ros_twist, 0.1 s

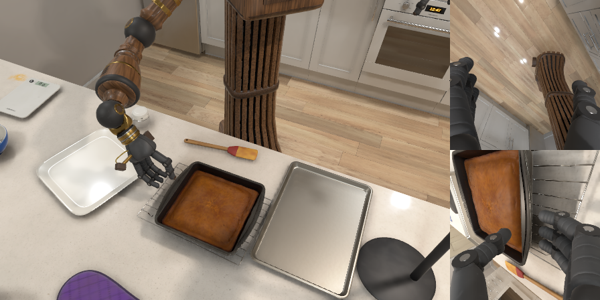R 559 -567 1013, 47 42 -78, -50 -60 -63, 37, tips 0 -28 145, 23 27 146, 0 27 146, -23 27 146. L 436 370 1321, 0 0 -100, 0 -100 0, 126, tips 0 76 145, 23 -74 147, 0 -74 147, -23 -74 147. Camera 1218 -609 1818, -64 22 -74, 33 94 0

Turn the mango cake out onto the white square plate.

right_twist: {linear: {x: 0.005, y: 0.000, z: -0.001}, angular: {x: 0.12, y: 0.04, z: 0.03}}
right_gripper: {position: 0.037}
right_thumb: {thumb_x: 0.000, thumb_y: 0.000, thumb_z: 0.000}
right_index: {index_x: 0.000, index_y: 0.000, index_z: 0.000}
right_middle: {middle_x: 0.000, middle_y: 0.000, middle_z: 0.000}
right_ring: {ring_x: 0.000, ring_y: 0.000, ring_z: 0.000}
left_twist: {linear: {x: 0.000, y: 0.000, z: 0.000}, angular: {x: 0.00, y: 0.00, z: 0.00}}
left_gripper: {position: 0.126}
left_thumb: {thumb_x: 0.000, thumb_y: 0.000, thumb_z: 0.000}
left_index: {index_x: 0.000, index_y: 0.000, index_z: 0.000}
left_middle: {middle_x: 0.000, middle_y: 0.000, middle_z: 0.000}
left_ring: {ring_x: 0.000, ring_y: 0.000, ring_z: 0.000}
